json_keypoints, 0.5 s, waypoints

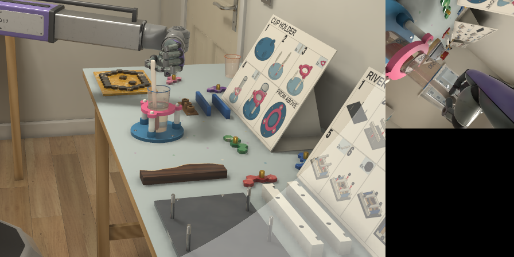R 699 -301 186, -69 -72 -2, 72 -69 0, 0, tips 18 36 105, 19 57 103, 7 33 70, -8 29 64, -17 31 56. Base. Camera 817 -1889 659, 0 93 -37, 100 2 4
{"arm": {"points": [781.8, -214.5, 188.6, 691.8, -294.4, 186.2, 706.3, -308.2, 186.2], "thumb": [17.5, 36.3, 104.5], "index": [19.0, 57.3, 103.4], "middle": [6.8, 32.8, 70.0], "ring": [-7.6, 29.3, 63.5], "little": [-17.1, 31.3, 56.4]}, "base": [0.0, 0.0, 0.000]}

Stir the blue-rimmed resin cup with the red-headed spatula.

{"arm": {"points": [809.7, -203.2, 186.0, 719.7, -283.1, 183.8, 734.2, -296.9, 183.8], "thumb": [18.9, 40.2, 100.7], "index": [20.2, 51.8, 100.2], "middle": [6.8, 32.9, 70.0], "ring": [-7.9, 29.4, 62.5], "little": [-16.6, 31.0, 57.3]}}
